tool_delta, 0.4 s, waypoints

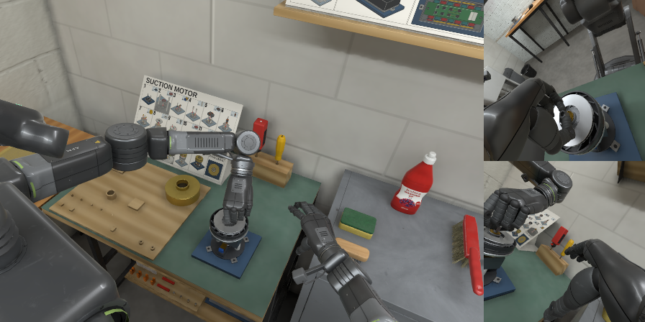R 196 716 578, -23 76 61, -16 -64 75, 96, tips 15 -12 123, 21 106 124, 4 106 125, -13 107 122, -28 104 102. L 18 736 616, 0 100 -6, 13 6 99, 2, tips 20 -34 106, 19 -57 107, 6 -45 62, -10 -43 56, -22 -42 51. Base. Camera 868, 4 64 77, 100 -7 0

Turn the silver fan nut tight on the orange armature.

R500500500t500500500r500500500 L501502500495501499498t499496498i501505497m500500500r500501500l501501501 B500500500
